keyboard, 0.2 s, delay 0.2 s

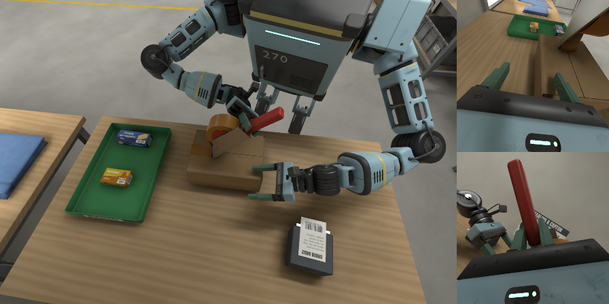R 60 488 387, 18 -33 -93, -72 -69 11, 23. L 75 629 284, -92 36 14, 18 7 98, 90. Base. Camera 1520, -1 84 54, 100 1 0

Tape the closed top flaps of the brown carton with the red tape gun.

R> d42 f5 s6 j2 x23 L> f1
